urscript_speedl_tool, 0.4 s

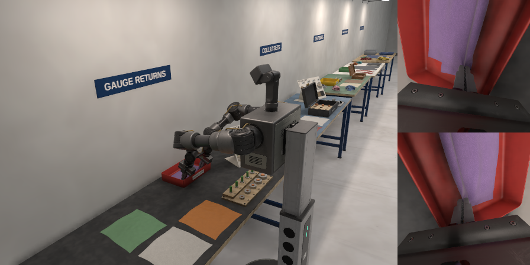R -36 957 1892, -32 92 24, -74 -40 54, 2. L -155 956 1732, -33 92 24, 74 40 -54, 2. Base. Camera 985, -2 34 94, 100 5 0

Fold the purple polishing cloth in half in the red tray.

speedl(in_tool([0.002, -0.018, -0.012, 0.31, 0.01, 0.00]), a=5) # right
rq_move(248) # right
speedl(in_tool([-0.002, 0.019, -0.013, -0.30, 0.00, 0.00]), a=5) # left
rq_move(248) # left
set_base([0.000, 0.000, 0.000])
